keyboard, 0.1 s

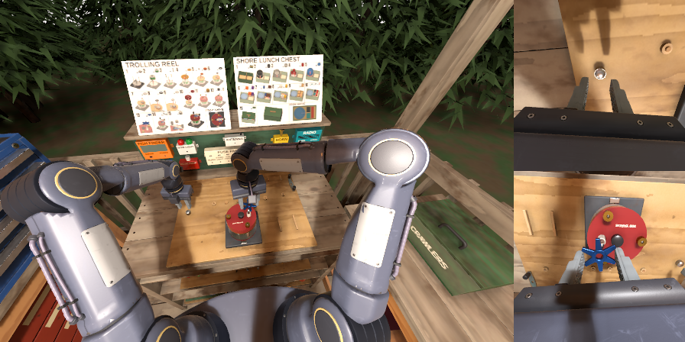R -28 529 366, 0 100 0, -96 0 -26, 46. L -323 648 436, 0 100 0, 100 0 -3, 32. Base. Camera 723, 0 70 71, 100 0 0

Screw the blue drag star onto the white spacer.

R> f2 s1 x39
